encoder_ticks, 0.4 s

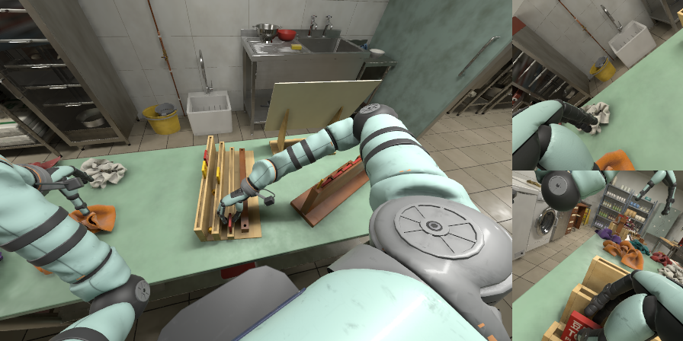R joints 71 64 -99 115 -52 19 131, 342 -94 74, -31 30 -90, 40 90 16, 14, tips 13 26 105, 20 52 106, 5 53 106. L joints 43 -10 15 122 55 -160 59, 484 200 238, 0 0 -100, -100 0 0, 81, tips 13 10 103, 18 -89 104, 3 -90 105. Torso joints 281. Base. Head -29 46. Camera 109 -39 604, 55 -33 -77, -48 -88 4
2861,2780,920,3351,1457,2261,3544,14,13,26,105,20,52,106,5,53,106,2536,1938,2220,3434,2672,233,2719,81,13,10,103,18,-89,104,3,-90,105,281,0,0,2048,1722,2569

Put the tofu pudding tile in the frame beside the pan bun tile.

2845,2771,922,3339,1458,2256,3532,0,13,31,104,20,44,106,5,43,105,2536,1938,2220,3435,2672,233,2719,81,13,10,103,18,-89,104,3,-90,105,281,0,0,2048,1723,2569
